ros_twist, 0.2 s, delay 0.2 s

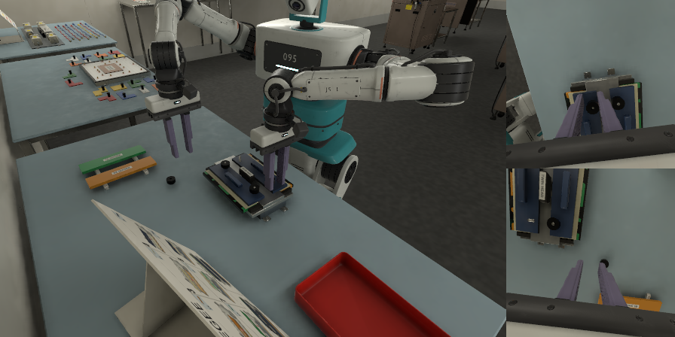R 509 -101 960, -1 0 -100, 98 -22 -1, 32. L 415 157 921, 0 0 -100, 98 -22 0, 29. Base. Camera 915 506 1404, -62 -52 -59, -65 76 0

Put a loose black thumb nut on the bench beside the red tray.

right_twist: {linear: {x: 0.000, y: 0.000, z: 0.000}, angular: {x: 0.00, y: 0.00, z: 0.00}}
right_gripper: {position: 0.032}
left_twist: {linear: {x: -0.008, y: -0.028, z: -0.001}, angular: {x: 0.00, y: 0.00, z: 0.00}}
left_gripper: {position: 0.029}
cmd_vel: {linear: {x: 0.000, y: 0.000}, angular: {z: 0.00}}
